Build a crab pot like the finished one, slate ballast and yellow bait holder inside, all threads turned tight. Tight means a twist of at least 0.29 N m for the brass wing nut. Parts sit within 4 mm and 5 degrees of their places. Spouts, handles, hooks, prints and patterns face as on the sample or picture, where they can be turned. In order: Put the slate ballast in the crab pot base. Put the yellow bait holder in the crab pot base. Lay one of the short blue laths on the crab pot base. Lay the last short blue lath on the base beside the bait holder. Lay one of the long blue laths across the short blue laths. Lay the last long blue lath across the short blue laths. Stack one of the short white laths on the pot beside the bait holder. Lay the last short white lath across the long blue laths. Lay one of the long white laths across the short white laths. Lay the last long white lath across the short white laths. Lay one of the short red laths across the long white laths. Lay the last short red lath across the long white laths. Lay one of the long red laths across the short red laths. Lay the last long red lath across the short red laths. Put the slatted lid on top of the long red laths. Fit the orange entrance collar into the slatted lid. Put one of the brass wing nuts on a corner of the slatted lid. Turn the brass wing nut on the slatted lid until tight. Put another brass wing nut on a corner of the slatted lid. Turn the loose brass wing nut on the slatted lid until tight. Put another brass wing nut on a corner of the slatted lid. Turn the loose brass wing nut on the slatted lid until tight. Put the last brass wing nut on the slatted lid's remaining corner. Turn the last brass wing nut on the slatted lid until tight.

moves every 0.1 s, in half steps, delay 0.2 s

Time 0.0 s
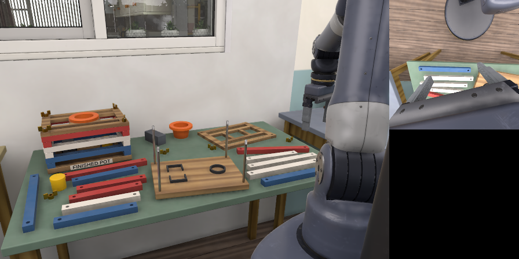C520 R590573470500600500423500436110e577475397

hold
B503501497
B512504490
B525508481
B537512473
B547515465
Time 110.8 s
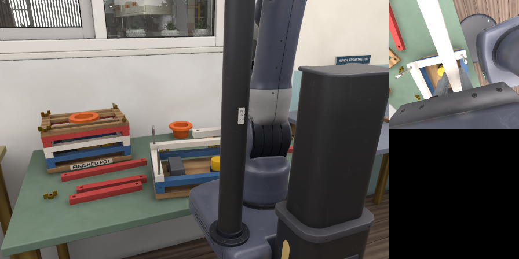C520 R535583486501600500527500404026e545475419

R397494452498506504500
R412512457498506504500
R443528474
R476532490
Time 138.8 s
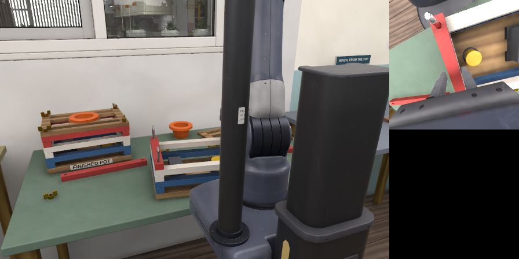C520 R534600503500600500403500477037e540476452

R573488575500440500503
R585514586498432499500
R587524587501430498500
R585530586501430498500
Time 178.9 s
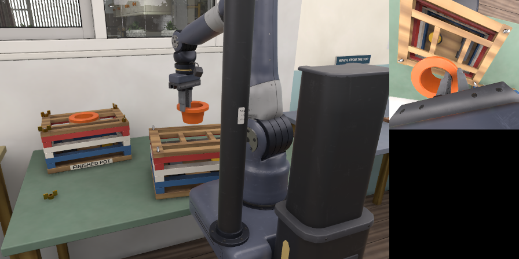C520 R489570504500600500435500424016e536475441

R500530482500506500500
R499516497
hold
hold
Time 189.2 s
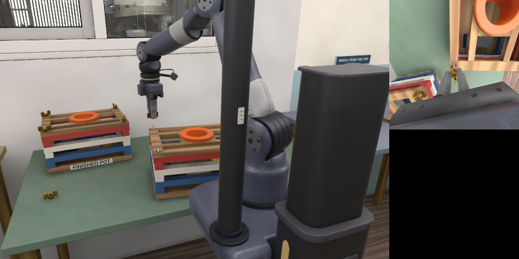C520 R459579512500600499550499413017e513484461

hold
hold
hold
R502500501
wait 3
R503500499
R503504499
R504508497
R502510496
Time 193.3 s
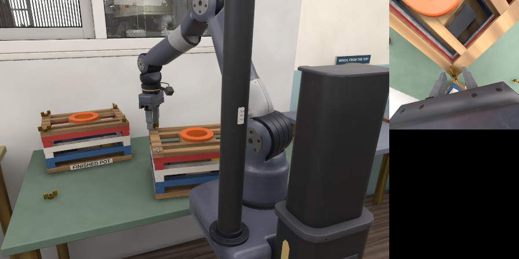C520 R459589512500600499469499405044e510486463

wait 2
R471498512
R446498528500498500500
R462500555
R501500571502498501500
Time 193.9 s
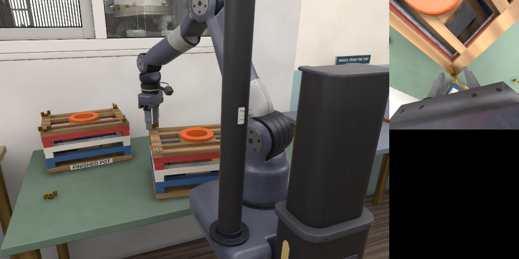C520 R458589512500600499469499405046e509487464

R541500558501496503500
R565498530
R567496497500496500500
R556498471
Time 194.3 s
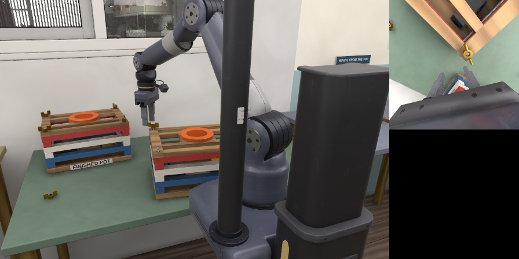C520 R455589526500600499472499404046e506492472

R539498453500496500500
R521498448
R495500450500496500500
R473500456
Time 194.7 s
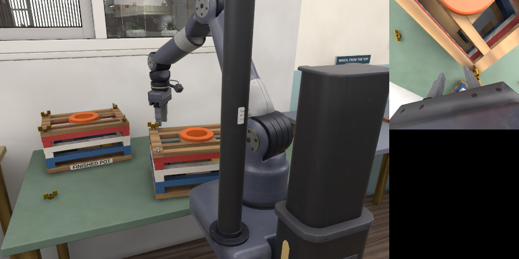C520 R466589522500600499474499403046e513487467

R458500477500496500500
R453500500
R453500520500498500500
R460498533500498500500
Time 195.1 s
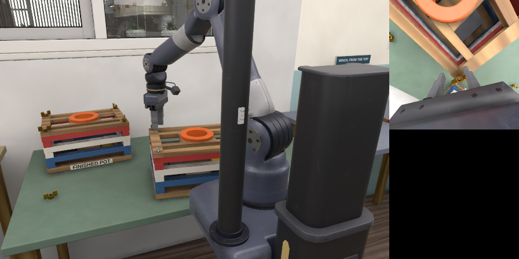C520 R462589513500600500476500403046e512485463

R485498546500496500500
R512498550
R535500537499498502500
R549500515501496503500
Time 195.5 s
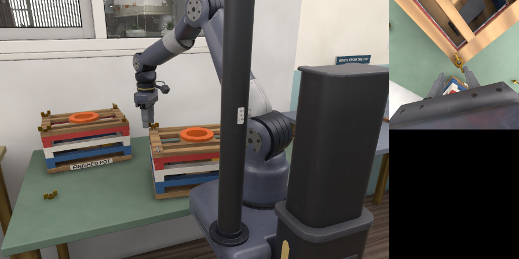C520 R454589520501600499479499402046e506490468

R555498495502496501500
R551498482501496498500
R533498463
R511498449500496500500
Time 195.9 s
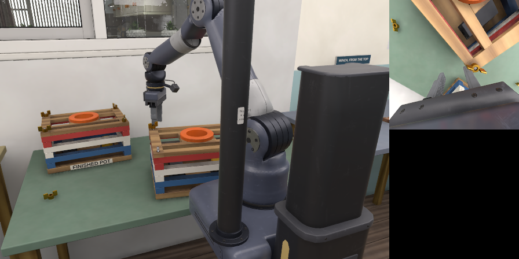C520 R462589524499600499481499402046e510489470

R484498453500496500500
R465500463
R452500484500496500500
R451498503
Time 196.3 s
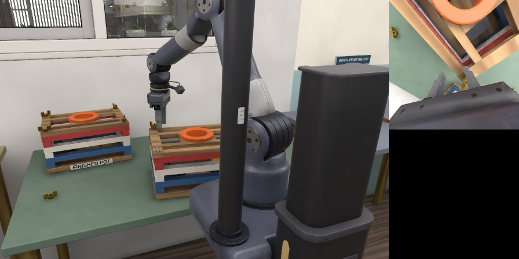C520 R465589516500600500483500401046e513485464

R458498523499496502500
R472500540
R496500550500498500500
R519500549500498500500
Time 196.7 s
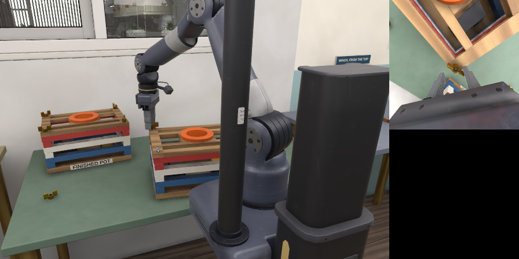C520 R455589516500600500486500401046e508488466

R539498530500496500500
R550498508
R554498488502496501500
R550498474
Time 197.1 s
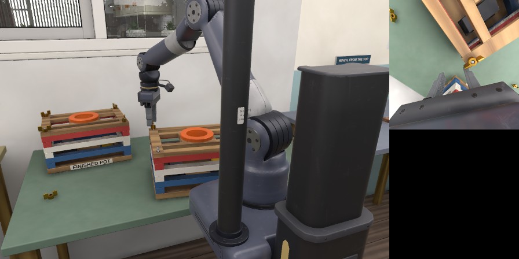C520 R457589525500600499488499401046e507491471

R527498458500496500500
R501500446
R476500456500496500500
R458498473
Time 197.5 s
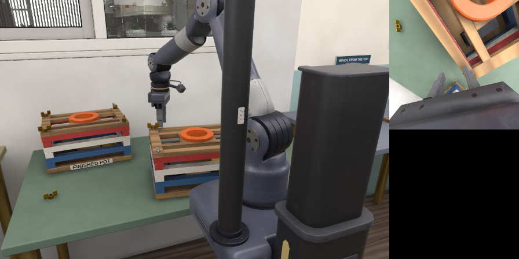C520 R466589520500600500490500400046e513486467

R447498492500496500500
R451500508
R464500529497498501500
R483498545499498502500
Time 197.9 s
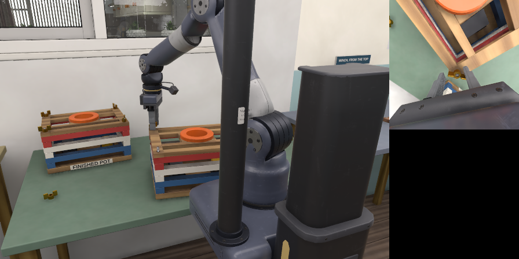C520 R458589514500600500493500400046e510487464

R508498549500496500500
R529498543
R543500525502496501500
R550500504
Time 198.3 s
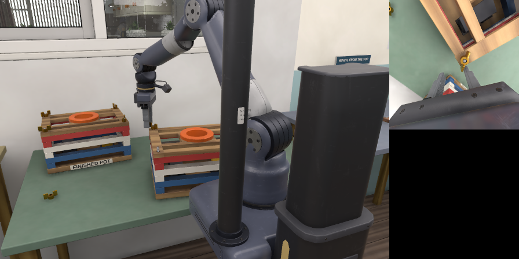C520 R454589521500600499495499400046e506491470

R551498482500496500500
R541498465
R516498452500496500500
R493498449
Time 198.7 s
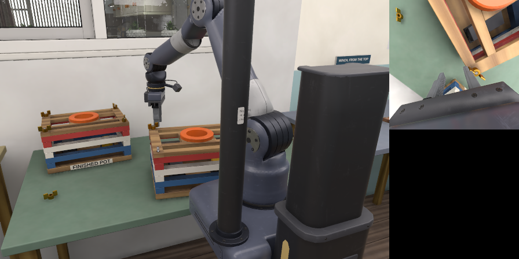C520 R463590524500600499497499400046e511488469

R471498460500496500500
R456500481
R447500501500496500500
R450500514
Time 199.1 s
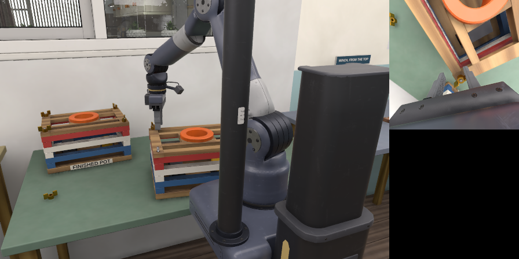C520 R463590514500600500500500400046e512486464

R468500535500498500500
R490498549499496502500
R517498545499496502500
R539498534
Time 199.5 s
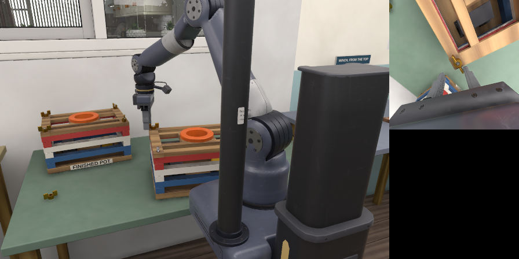C520 R453590516500600500502500400046e506490467

R552500517500498500500
R554500501500496500500
R544498478
R529498459502496501500
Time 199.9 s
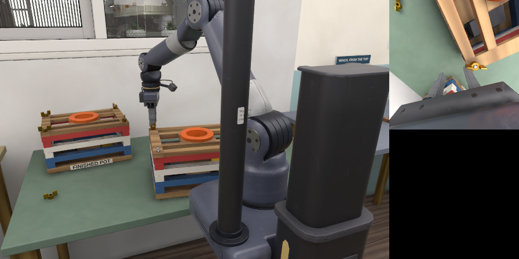C520 R458590525500600499504499400046e508490471

R506498446
R484498449501496498500
R463498467
R453500486498496499500
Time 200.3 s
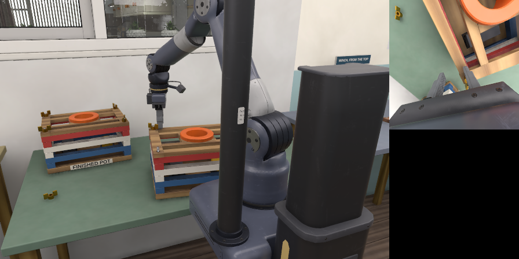C520 R465590519499600500507500400046e512486466

R454500510
R465500520499498502500
R503498499
R538498475
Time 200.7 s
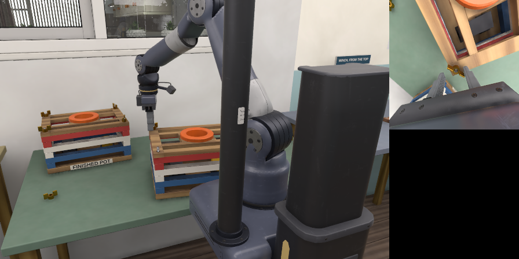C520 R455590514501600499509499400046e507488466

R538498475
hold
hold
hold
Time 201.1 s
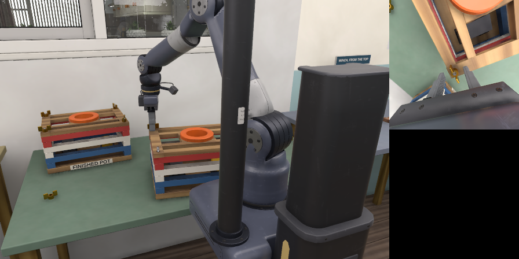C520 R458590513500600499510499400046e510486464

R503498499500500500468
hold
hold
R500498500
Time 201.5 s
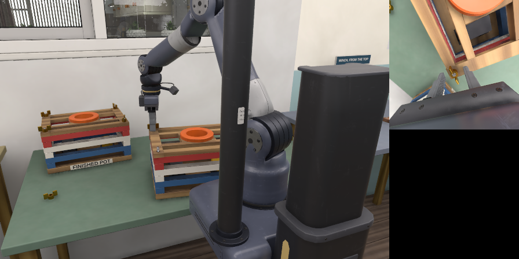C520 R459590512500600499510499400044e510486464

hold
hold
hold
R503498499500500500496
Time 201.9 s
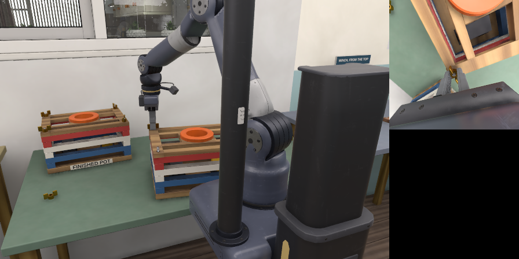C520 R459590512500600499510499400017e510486464

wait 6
R503498499500518500500
R503498499500542500500
R503498499500568500500
R503498499500588500500
R503498499500596500500
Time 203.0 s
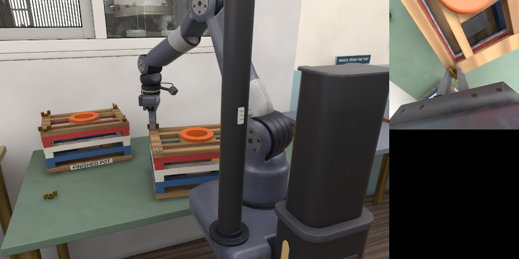C520 R459590512500600499495499400017e510486464

R503498499500598500500
R503498499500598500500
R501498498500598500500
R501498498502598501500
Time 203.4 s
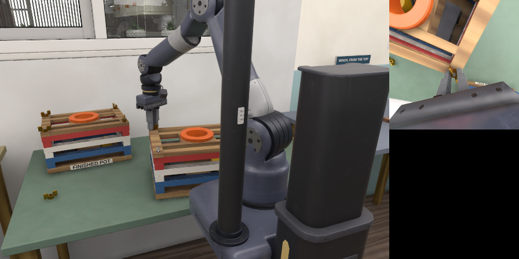C520 R459590512500600499440499420017e510486464

R501498498502596501500
R501498498500598500500
R501498498500598500500
R501498498500600500500
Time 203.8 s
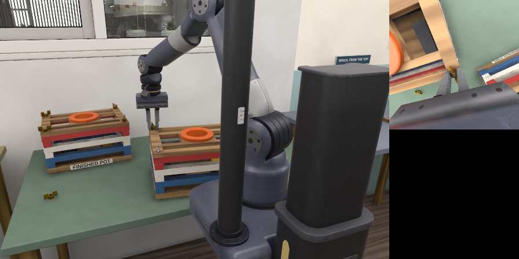C520 R459590512500600500402500481017e510486463

R501498498500600500500
R501498498502598501500
R503498499502596501500
R503498499502598501500
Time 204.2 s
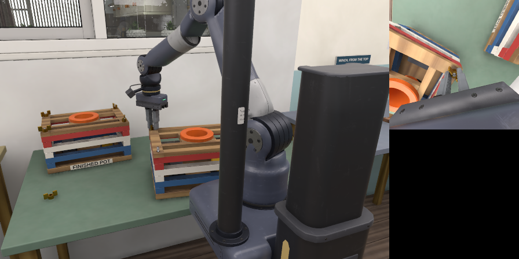C520 R459590512501600500419501559016e510486463

R503498499500598500500
R503498499500584500500
R503498499502570501500
R503498499502564501500
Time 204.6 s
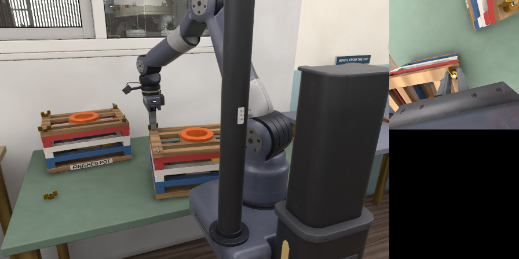C520 R459590512501600501470500595016e510486463

R503498499500562500500
R503498499500562500500
R503498499502558501500
R503498499502538501500
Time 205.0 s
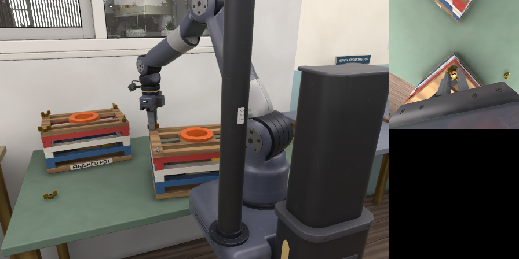C520 R459590512501600500521499598016e510486464

R503498499500516500500
hold
hold
R501498498499504502500
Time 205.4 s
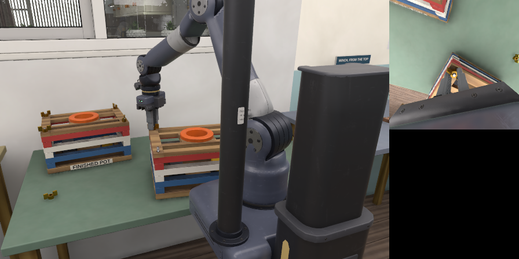C520 R459590512502600500551499586016e510486464

R501498498499506502500
R501498498499506502500
hold
hold
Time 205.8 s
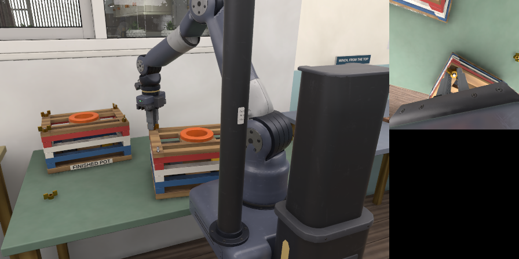C520 R459590512502600500552499585016e510486464

R503498499499502502534
R503498499500502500500
hold
hold
hold
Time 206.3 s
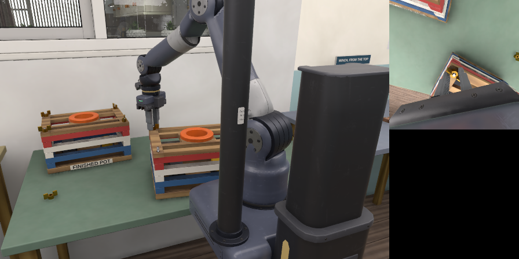C520 R459590512502600500553499585028e510486464

hold
hold
hold
R503498499500462500500
R503498499501422498500
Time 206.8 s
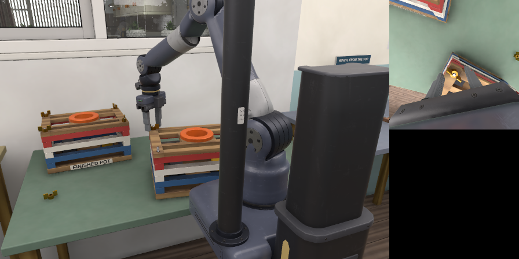C520 R459590512502600500554499584050e510486464

R503498499500404500500
R501498498498402499500
R503498499498402499500
R503498499498400499500
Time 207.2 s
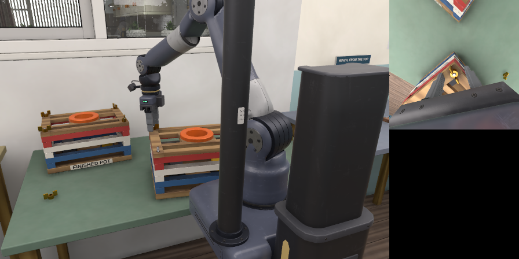C520 R459590512502600501510499599050e510486463

R502498501499402502500
R500500500499400502500
R503500499498400499500
R503498499498398499500
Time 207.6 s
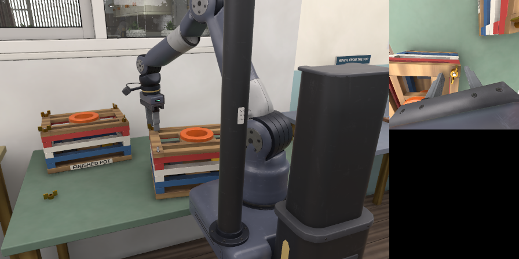C520 R459590512501600501441500581050e510486463

R501498498500400500500
R501498498499400502500
R503498499499402502500
R502498501500402500500
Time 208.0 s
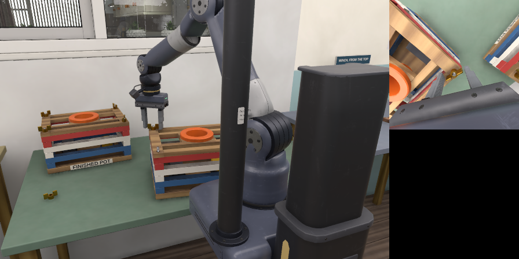C520 R459590512501600501402501518050e510486463

R503500499500402500500
R501500498500400500500
R503498499500400500500
R503498499500400500500
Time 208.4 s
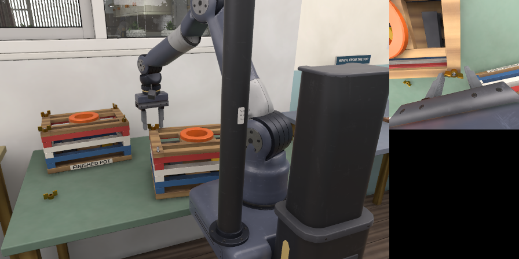C520 R459590512500600500415500447050e510486463

R503498499500404500500
R501500498500414500500
R500500500500446500500
hold
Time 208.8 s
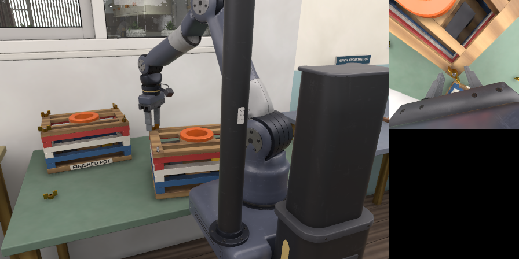C520 R459590512500600500473500404050e510486463

R503498499
hold
R503498499500500500464
hold
hold
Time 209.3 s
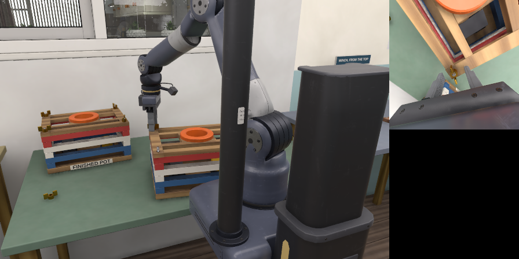C520 R459590512500600500497500400050e510486463

hold
hold
hold
R503500499500500500495
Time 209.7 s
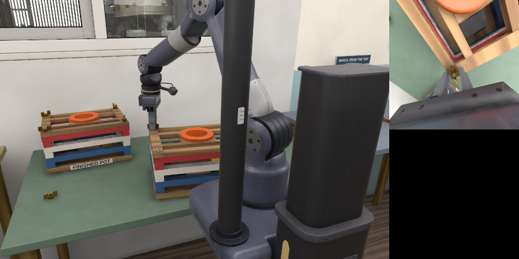C520 R459590512500600500497500400022e510486464

hold
hold
R503500499500520500500
R503500499500540500500
R503500499500554500500
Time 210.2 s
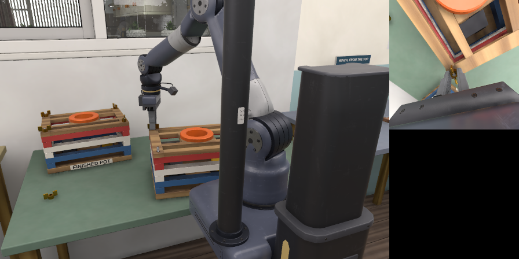C520 R459590512500600500495500400017e510486464

R501500498500560500500
R501500498500560500500
R501500498500560500500
R503500499500562500500
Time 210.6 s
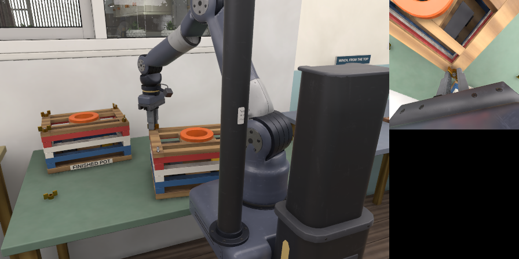C520 R459590512500600500462500408016e510486464

R503500499500562500500
R503500499500548500500
R503500499500530500500
R503500499500524500500
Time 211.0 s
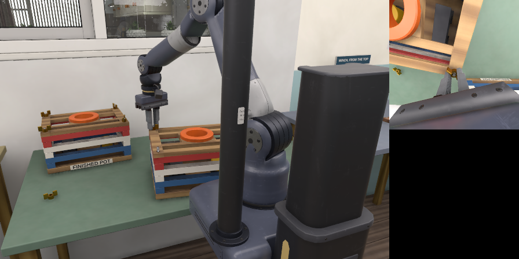C520 R459590512500600500424500436016e510486464

R503500499500524500500
R503500499499524502500
R503500499499522502500
R503500499500522500500
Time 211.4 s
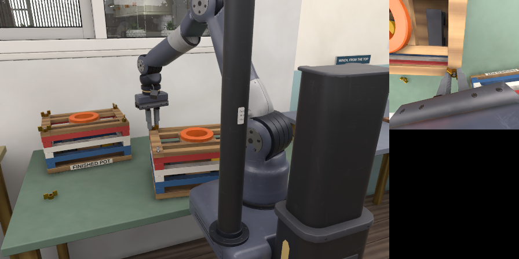C520 R459590512501600500415500447016e510486464

R503500499500524500500
R503500499500524500500
R503500499500524500500
R503500499500524500500
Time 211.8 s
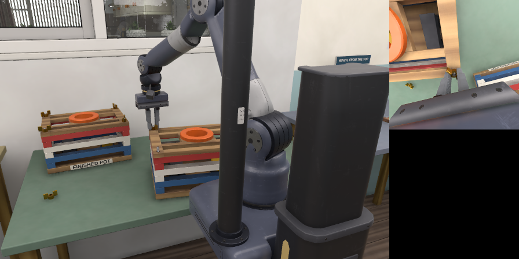C520 R459590512500600500408500460016e510486464

R503500499500524500500
R503500499500522500500
R503500499500520500500
R503500499500520500500
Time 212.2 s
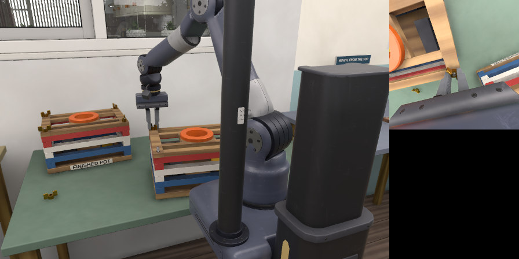C520 R459590512500600500403500477016e510486464

R503500499500522500500
R503500499502522501500
R503500499502520501500
R503500499500514500500
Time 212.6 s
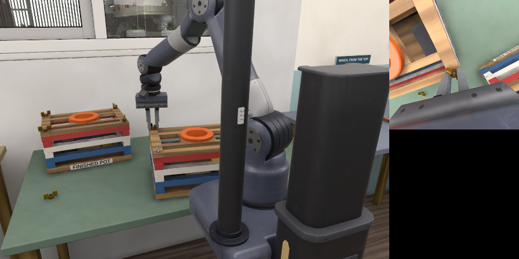C520 R459590512500600500401500489017e510486464

hold
hold
R503500499500502500517
R503498499
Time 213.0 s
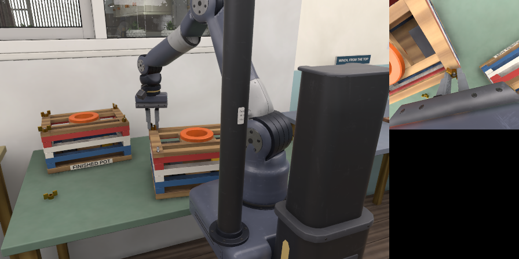C520 R459590512500600500400500495017e510486464

hold
hold
hold
hold
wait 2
